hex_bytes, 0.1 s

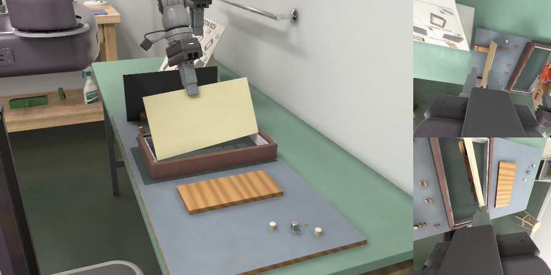R -37 334 957, 22 91 -36, 48 -42 -77, 0. L -31 249 1288, 1 100 0, 33 -1 -94, 26. Base. Camera 524, 0 44 90, 100 0 0

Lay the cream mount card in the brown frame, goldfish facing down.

80D81B82D7F77E1842FFF800800800800800800B96800800800
